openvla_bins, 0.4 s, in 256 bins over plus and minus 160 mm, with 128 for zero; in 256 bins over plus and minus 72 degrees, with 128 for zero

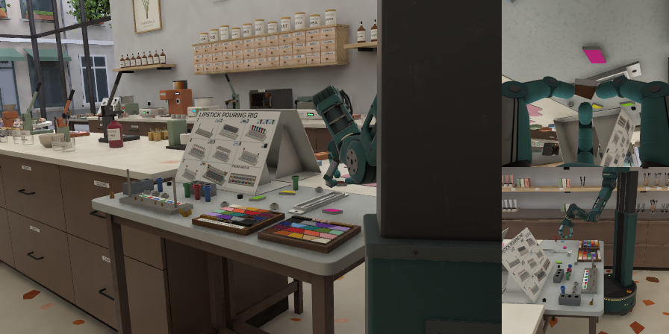R 239 40 1244, -8 81 59, -97 -20 13, 24, tips 0 -24 137, 20 12 137, -11 7 132. Base. Camera 362, -5 -98 -18

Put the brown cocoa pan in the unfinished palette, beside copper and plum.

47 135 114 125 90 121 16 128 128 128 128 127 127 128 128 128 128 128 128
